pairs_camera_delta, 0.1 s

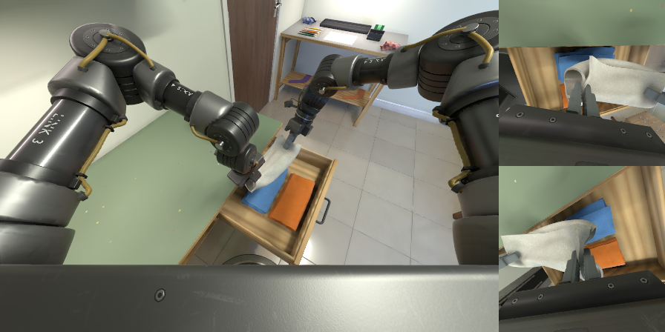R 153 -83 667, -29 70 65, 64 -37 68, 9. L 9 36 581, 18 30 94, 67 -73 11, 5. Base. Head 0 54. Camera 1383, 0 -58 -81

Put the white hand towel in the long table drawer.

R: position x=-1 y=-1 z=+0 rotation rx=+0.0 ry=+0.3 rz=+0.1 grip=-4 | L: position x=-2 y=+1 z=+0 rotation rx=+0.0 ry=+0.1 rz=+0.2 grip=-5 | base forward=+0 left=+0 turn_left=-4.9 | head pan=+0.1 tilt=-0.1
